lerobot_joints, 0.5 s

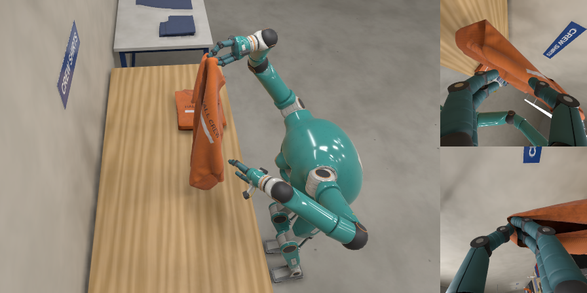R joints 162 45 -54 65 -117 81 40, 510 -9 1600, 95 31 -8, -8 -3 -100, 0, tips 0 -4 146, 12 4 147, -12 5 148. L joints 119 118 -63 115 -26 49 -7, 441 237 1273, 51 -80 -31, 53 0 85, 49, tips 0 34 146, 12 -33 147, -12 -33 147. Torso joints 410. Base. Camera 664 1175 2375, -12 -69 -72, -99 14 3
{"right_j1.pos": 161.7, "right_j2.pos": 44.6, "right_j3.pos": -54.0, "right_j4.pos": 64.6, "right_j5.pos": -116.9, "right_j6.pos": 81.0, "right_j7.pos": 40.3, "right_grip.pos": 0, "right_thumb_x.pos": 0.0, "right_thumb_y.pos": -4.1, "right_thumb_z.pos": 145.5, "right_index_x.pos": 11.5, "right_index_y.pos": 3.6, "right_index_z.pos": 147.1, "right_middle_x.pos": -11.5, "right_middle_y.pos": 5.0, "right_middle_z.pos": 147.5, "left_j1.pos": 119.0, "left_j2.pos": 118.0, "left_j3.pos": -63.3, "left_j4.pos": 114.7, "left_j5.pos": -25.8, "left_j6.pos": 48.6, "left_j7.pos": -6.5, "left_grip.pos": 39, "left_thumb_x.pos": 0.0, "left_thumb_y.pos": 33.8, "left_thumb_z.pos": 145.6, "left_index_x.pos": 11.5, "left_index_y.pos": -32.7, "left_index_z.pos": 146.7, "left_middle_x.pos": -11.5, "left_middle_y.pos": -32.6, "left_middle_z.pos": 146.7, "t1.pos": 410.2, "forward.pos": 0.0, "left.pos": 0.0, "turn_left.pos": 0.0}

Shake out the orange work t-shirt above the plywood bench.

{"right_j1.pos": 161.7, "right_j2.pos": 44.7, "right_j3.pos": -54.0, "right_j4.pos": 64.7, "right_j5.pos": -116.9, "right_j6.pos": 81.0, "right_j7.pos": 40.3, "right_grip.pos": 0, "right_thumb_x.pos": 0.0, "right_thumb_y.pos": 25.1, "right_thumb_z.pos": 125.9, "right_index_x.pos": 11.5, "right_index_y.pos": -20.4, "right_index_z.pos": 133.1, "right_middle_x.pos": -11.5, "right_middle_y.pos": -20.3, "right_middle_z.pos": 133.1, "left_j1.pos": 115.4, "left_j2.pos": 119.2, "left_j3.pos": -66.3, "left_j4.pos": 115.0, "left_j5.pos": -17.1, "left_j6.pos": 48.3, "left_j7.pos": 1.5, "left_grip.pos": 39, "left_thumb_x.pos": 0.0, "left_thumb_y.pos": 33.8, "left_thumb_z.pos": 145.6, "left_index_x.pos": 11.5, "left_index_y.pos": -32.9, "left_index_z.pos": 146.7, "left_middle_x.pos": -11.5, "left_middle_y.pos": -32.7, "left_middle_z.pos": 146.6, "t1.pos": 410.3, "forward.pos": 0.0, "left.pos": 0.1, "turn_left.pos": 0.0}
